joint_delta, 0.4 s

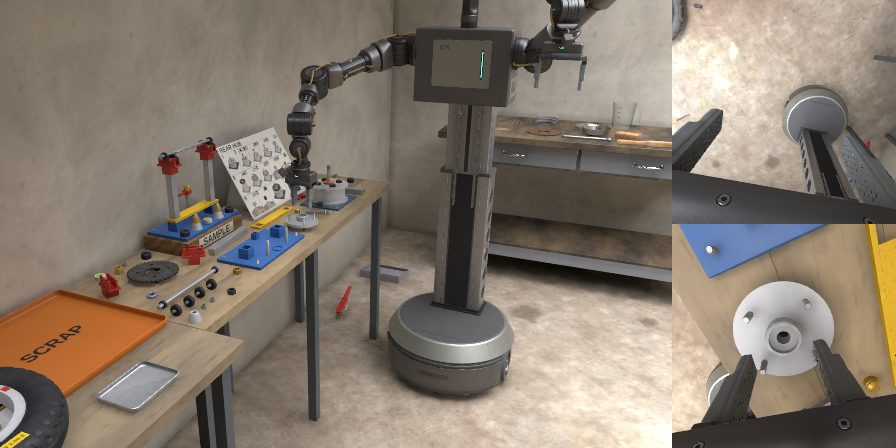R joints 72 40 -104 60 -61 0 119, 560 -437 91, 0 0 -100, -13 -99 0, 55. L joints -27 139 38 112 -71 39 147, 449 374 541, 0 0 -100, 0 -100 0, 110. Torso joints 908. Base. Camera 2372 566 785, -84 -40 -35, -43 90 0

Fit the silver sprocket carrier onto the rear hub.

R484490500475516501492500 L500500500500500500500500 B500500500
